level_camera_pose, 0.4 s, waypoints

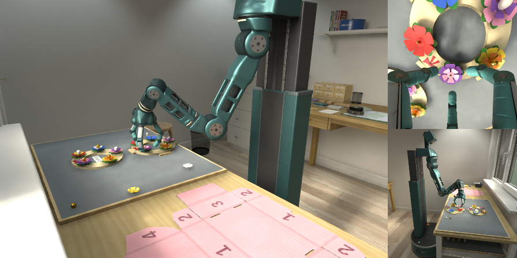R -193 371 1039, 0 100 0, 81 0 -58, 62, tips 0 -39 146, 34 20 147, -34 20 147. Base. Camera 416, 0 28 96, 100 0 0
R452593510500600500581500442062t500500500i500500500m500500500 B500500500

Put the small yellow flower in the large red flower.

R454590472500600499575500434062i500500499m500500499
